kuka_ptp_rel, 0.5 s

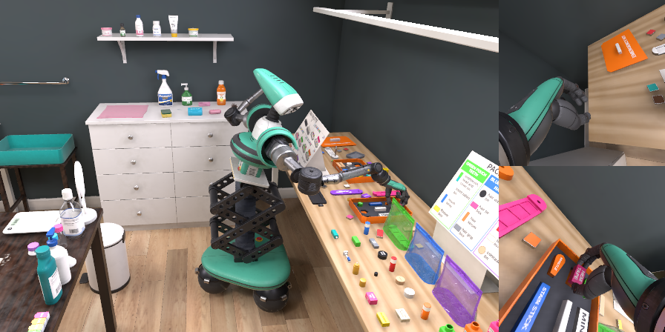R joints 77 77 -61 100 54 -54 26, 625 -434 44, 14 -22 -96, 99 3 14, 37, tips 15 19 125, 24 71 125, 6 71 126, -10 43 56, -22 42 51. L joints 129 128 -73 119 87 -91 11, 299 564 206, 1 0 -100, -92 -39 -1, 22, tips 15 -29 125, 24 -65 126, 7 -66 125, -10 -40 66, -21 -39 59. Torso joints 128. Base. Camera -271 -1919 953, 12 90 -42, 99 -13 2

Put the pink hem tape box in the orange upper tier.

R: PTP_REL {A1 -1.90, A2 2.10, A3 0.40, A4 -1.06, A5 6.44, A6 5.67, A7 -1.17}
R: GRIP(22.7)
L: PTP_REL {A1 0.00, A2 0.00, A3 0.04, A4 0.05, A5 0.01, A6 -0.03, A7 0.03}
L: GRIP(22.3)
